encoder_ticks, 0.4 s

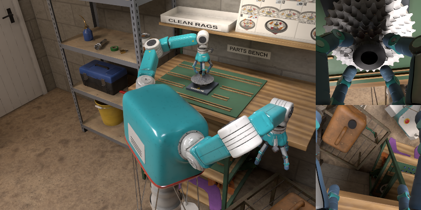R joints 21 140 -7 127 -42 73 115, 294 -384 1002, 0 0 -100, 0 100 0, 126, tips 0 -73 123, 72 0 123, 0 72 123, -72 0 123. L joints 92 80 -69 94 -75 100 10, 477 382 983, -1 0 -100, 90 -43 -1, 50, tips 0 32 123, 32 0 123, 0 -32 123, -32 0 123. Torso joints 325. Base. Camera -417 -983 1824, 33 77 -55, 90 -44 -7
2289,3639,1970,3493,1569,2879,3360,126,0,-73,123,72,0,123,0,72,123,-72,0,123,3096,2959,1268,3113,1197,3185,2167,50,0,32,123,32,0,123,0,-32,123,-32,0,123,325,0,0,2048

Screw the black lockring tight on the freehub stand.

2290,3639,1970,3493,1570,2879,3360,126,0,-73,123,72,0,123,0,72,123,-72,0,123,3126,2965,1224,3117,1206,3166,2730,51,0,32,123,32,0,123,0,-31,123,-32,0,123,325,0,0,2048
